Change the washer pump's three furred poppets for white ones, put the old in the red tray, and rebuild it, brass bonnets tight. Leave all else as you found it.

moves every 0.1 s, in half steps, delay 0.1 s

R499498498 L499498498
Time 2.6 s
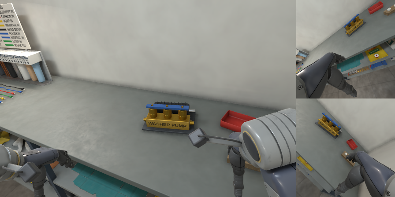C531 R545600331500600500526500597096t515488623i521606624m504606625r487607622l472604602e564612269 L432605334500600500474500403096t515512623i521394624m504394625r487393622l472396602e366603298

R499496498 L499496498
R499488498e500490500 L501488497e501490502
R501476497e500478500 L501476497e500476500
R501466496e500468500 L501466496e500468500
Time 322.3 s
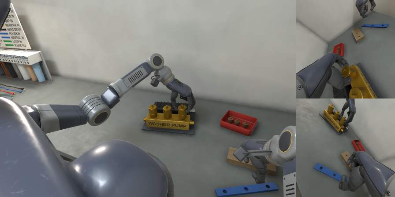C531 R566625349500600500499500600021t517521607i517572608m506544574r490540566l479539559e545604255 L528621430500600500404500529031t514476624i524430625m506431625r490457556l478458551e443595401

R497498500 L494504497499422501500t500503500i500497500m500497500
L494502497500402500500t500503500i500496500m500497500e474550486
L496498499500398500500t501504500i500496500m500496500r500501502l500501501
L499498499500396500500i500497499m500497499r500503503l501502505
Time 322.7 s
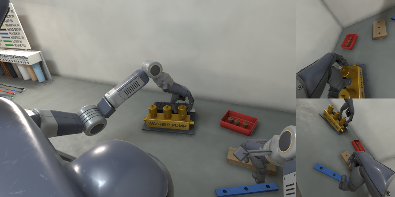C531 R566625349500600500499500600021t517521607i517572608m506544574r490540566l479539559e545604256 L527622430499600500405499470039t514480624i524426626m506426626r490457556l478458551e438604399

L500498497500394500500r500501505l500501503
L500498497500392500500r500501503l501502505
L499498499500390500500t501498500i500501500m500501500r500501507l501501505
L499498499500394500500t501495500i500504500m500504500l501501504
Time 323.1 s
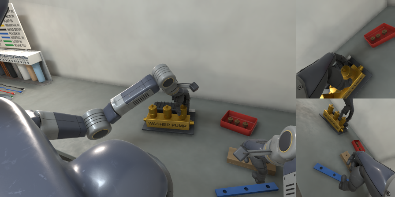C531 R566625349500600500499500600021t517521607i517572608m506544574r490540566l479539559e545604256 L528622429500600499456500410043t515482624i524424625m506424625r490459561l479461556e444605393

L499498499501398501500t500495500
L497498497501422501500t500496500i500504500m500504500
L496498496500464500500t500501500i500504500m500504500
L496500499499512501500m500504500
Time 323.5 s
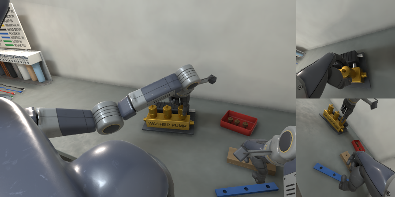C531 R566625349500600500499500600021t517521607i517572608m506544574r490540566l479539559e545604256 L528622429500600501520500402034t515478624i524428625m506429625r490460566l479461559e458593385

L496500502499556501500t501493499i499502500m500502499e458540529
L496500499500584500500t502477494i498509498m500508497r500500498l500500498
L497498497499598499500t503467489i498514496m500513495r500500497
L499498499499606499500t502468488i498516495m500514494r500500497l501500497
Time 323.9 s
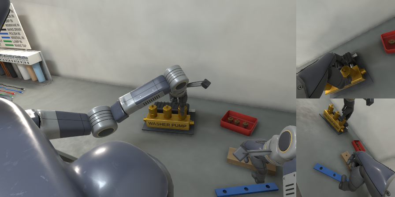C531 R566625349500600500499500600021t517521607i517572608m506544574r490540566l479539559e546604256 L528622429499600500474500403030t516475624i524430625m506431624r490460565l479461558e451600390

L499498499501608499500i498517495m500516494r500500497
L497498497501608499500t502471490i498515496m500515495r500500497l501499498
L497498497500606500500t501474492i498514497m500513496r500500497l500500498
L497498497500604500500t501479494i499510498m500510497r500500497l500500498
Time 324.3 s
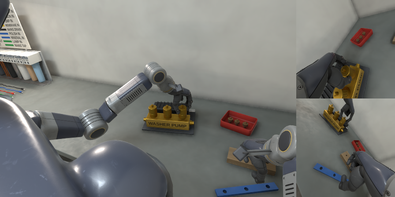C531 R566625349500600500499500600021t517521607i517572608m506544574r490540566l479539559e546604256 L528622430499600500412500453029t516475624i524430625m506431625r491460561l479460555e439607396

L497498497499604499500t501482495i499509498m500509497r500500497l500500498
L497498497499600499500t500487497i499506499m500506498
L497498497500566497500t500495499i499502499m500503499r500500501l500500501
L496498496501520499500t501500500i500499500m500499500
